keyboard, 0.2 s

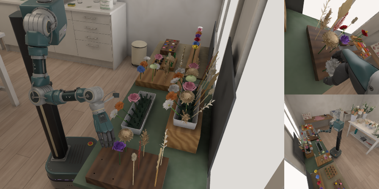R -142 777 713, 0 100 1, 48 1 -88, 69, tips 15 5 125, 21 89 126, 4 89 126, -12 89 122, -28 91 108. Base. Camera 893, 1 59 81, 100 -3 0

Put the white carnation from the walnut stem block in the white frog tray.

> f1
